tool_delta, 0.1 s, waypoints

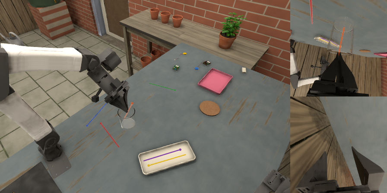R 263 511 61, -2 100 0, -62 -1 79, 75. L -92 532 438, 67 63 -41, 52 0 86, 2. Camera 1452, -2 72 69, 100 3 0

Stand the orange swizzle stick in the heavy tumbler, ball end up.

R500500500 L506500502500500500498
